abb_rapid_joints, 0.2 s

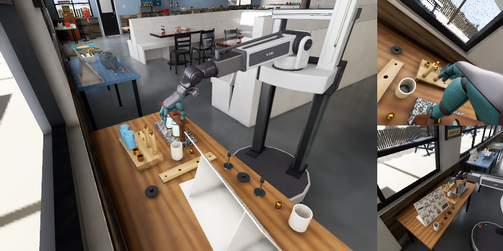R joints 20 83 120 -10 -48 16, 711 -250 197, -1 -1 -100, 85 -52 0, 72, tips 15 3 123, 24 91 123, 7 91 123, -8 32 78, -18 32 70. Torso joints 707. Base. Camera 1251 397 683, -60 -60 -53, -69 72 -4
MoveAbsJ [19.9,83.4,120.2,-10.1,-47.6,16.0], vmax, fine, tool0;
g_MoveTo 72.3;
Set_thumb [15.0,3.4,122.5];
Set_index [24.0,90.5,122.6];
Set_middle [6.8,90.8,123.1];
Set_ring [-8.5,31.5,78.1];
Set_little [-18.0,32.1,69.8];
Set_torso [706.5];
Set_base [0.0,0.0,0.0];

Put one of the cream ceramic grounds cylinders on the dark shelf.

MoveAbsJ [15.0,81.5,140.6,-16.7,-47.7,28.2], vmax, fine, tool0;
Set_thumb [15.1,3.4,122.6];
Set_index [23.9,90.4,122.9];
Set_middle [6.7,90.6,123.1];
Set_ring [-8.4,31.0,77.4];
Set_little [-17.9,32.2,70.3];
Set_base [-0.2,0.1,0.0];
